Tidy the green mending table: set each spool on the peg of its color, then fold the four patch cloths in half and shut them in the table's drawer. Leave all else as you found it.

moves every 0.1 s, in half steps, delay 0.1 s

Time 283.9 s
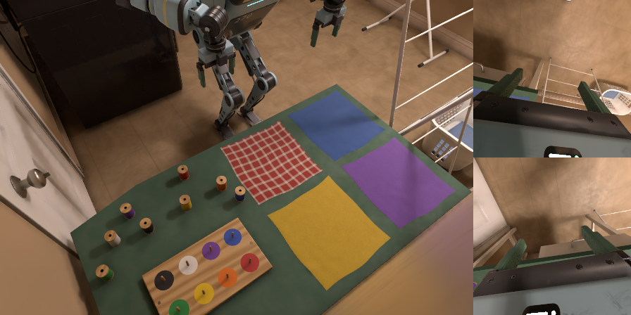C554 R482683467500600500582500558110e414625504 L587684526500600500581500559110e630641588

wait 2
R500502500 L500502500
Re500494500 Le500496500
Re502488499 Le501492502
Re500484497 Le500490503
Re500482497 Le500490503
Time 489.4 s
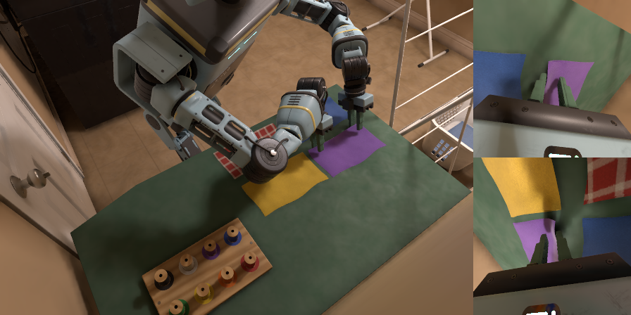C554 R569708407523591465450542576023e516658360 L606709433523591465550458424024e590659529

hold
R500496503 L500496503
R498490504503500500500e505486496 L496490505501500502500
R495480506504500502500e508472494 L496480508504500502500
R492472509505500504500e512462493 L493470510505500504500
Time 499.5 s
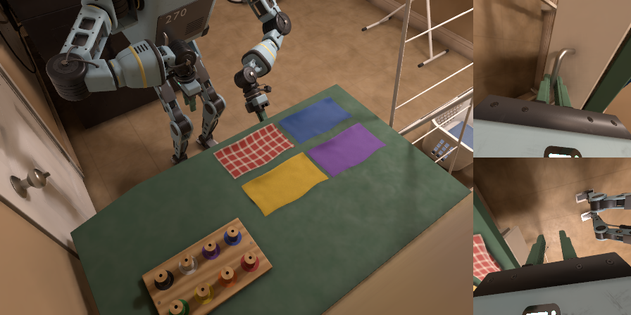C554 R458697446500600500445500583029e389636414 L531736456542564436536423446011e542688559

L471500547
L471500547e502506529
L469500546e502504526
L469500546
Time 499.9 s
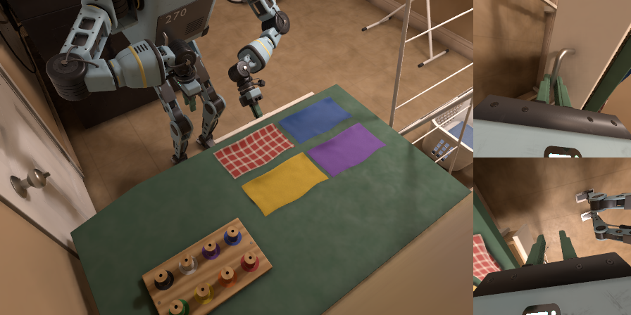C554 R458697446500600500445500583029e389636414 L524736466542564436536423447011e542690565

L471500547
L471500547
L471500547
L471502547
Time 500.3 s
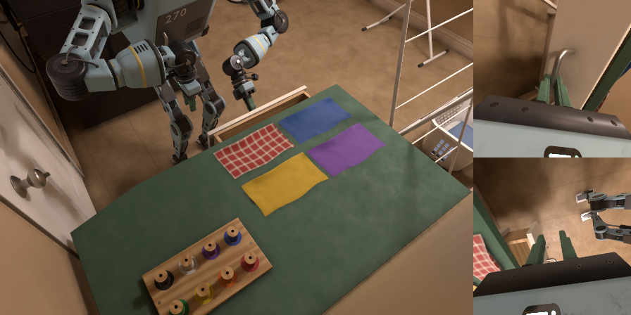C554 R458697446500600500445500583029e389636414 L518736475543564436536423447011e541692571

L471502547
L471502547e497504525
L471502547e497504525
L471502545e494506525
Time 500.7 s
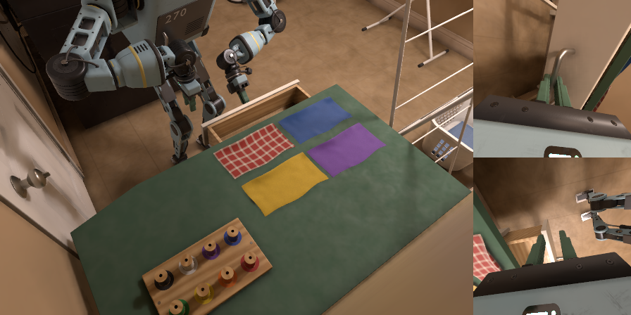C554 R458697446500600500445500583029e389636414 L511736485543564436535423447011e539694577

L478502537e494504522
L483502528e496502515
L492502516
L498502507
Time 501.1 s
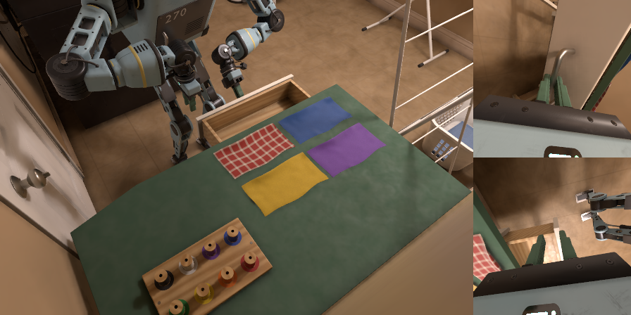C554 R458697446500600500445500583029e389636414 L506736493543564436535423447011e538695582

hold
hold
L496502508
L490502517
L487502522
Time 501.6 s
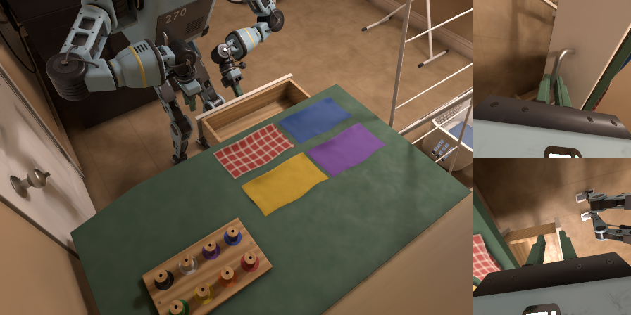C554 R458697446500600500445500583029e389636414 L506736494543564436535423447011e537695582

L489502521
L494502512
L499502506
hold
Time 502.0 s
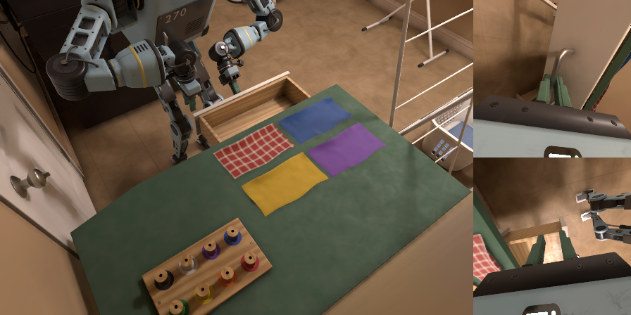C554 R458697446500600500445500583029e389636414 L503736498543564436535423447011e536696585

hold
L496502511
L490502517
L487502522
L489502521
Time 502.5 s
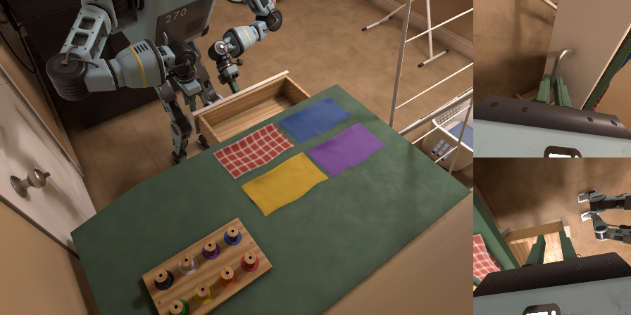C554 R458697446500600500445500583029e389636414 L502736499543564436535423447011e536696586

L492502513
hold
hold
L497502510
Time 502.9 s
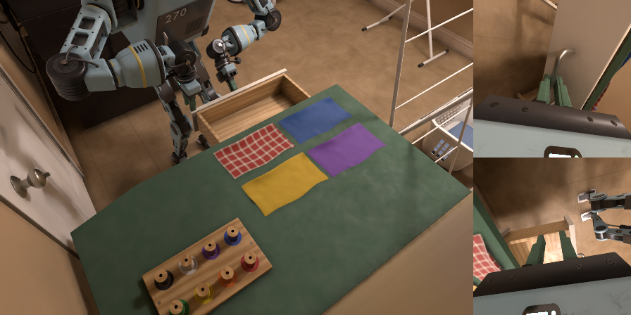C554 R458697446500600500445500583029e389636414 L500736502543564436535423447011e535696588

L490502517
L487502522
L489502521
hold
